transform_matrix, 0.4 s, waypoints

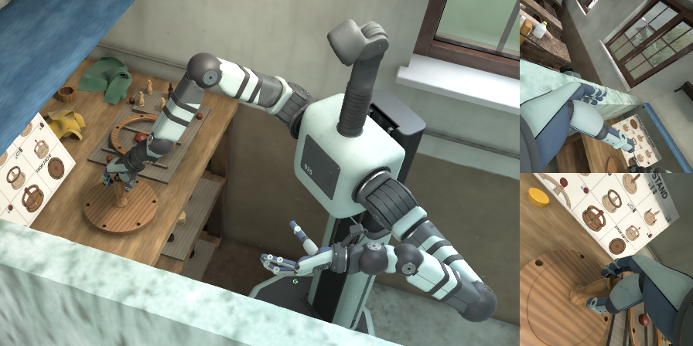R 532 -384 107, -1 -1 -100, 53 -85 0, 44, tips 13 11 105, 20 67 105, 5 67 105, -8 34 59. L 420 219 445, 34 -93 11, -92 -31 25, 81, tips 13 10 103, 18 -89 104, 3 -89 105, -11 -90 102. Base. Camera 1026 869 1553, -44 -54 -72, -83 55 9
right matrix: 0.848 0.531 -0.006 0.532 0.531 -0.848 -0.009 -0.384 -0.010 0.004 -1.000 0.107; gripper: 0.044; thumb: 0.013 0.011 0.105; index: 0.020 0.067 0.105; middle: 0.005 0.067 0.105; ring: -0.008 0.034 0.059
left matrix: 0.202 -0.918 0.342 0.420 0.184 -0.308 -0.934 0.219 0.962 0.251 0.106 0.445; gripper: 0.081; thumb: 0.013 0.010 0.103; index: 0.018 -0.089 0.104; middle: 0.003 -0.089 0.105; ring: -0.011 -0.090 0.102
base: 0.000 0.000 0.000

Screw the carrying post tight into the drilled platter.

right matrix: 0.378 0.926 -0.003 0.532 0.926 -0.378 -0.001 -0.384 -0.002 -0.003 -1.000 0.104; gripper: 0.015; thumb: 0.014 0.025 0.102; index: 0.020 0.060 0.105; middle: 0.005 0.060 0.104; ring: -0.008 0.034 0.056
left matrix: 0.201 -0.918 0.342 0.421 0.181 -0.308 -0.934 0.215 0.963 0.250 0.104 0.446
